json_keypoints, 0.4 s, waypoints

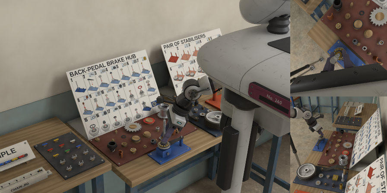R 604 9 82, 21 37 -90, 87 -50 0, 24. Camera -443 791 948, 74 -49 -47, -55 -84 1
{"arm": {"points": [579.2, -35.8, 190.0, 585.3, 19.7, 81.6, 623.4, -2.0, 81.4]}}

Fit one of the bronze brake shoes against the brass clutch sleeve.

{"arm": {"points": [580.2, -35.1, 203.6, 584.1, 20.7, 94.8, 625.0, -2.5, 94.6]}}
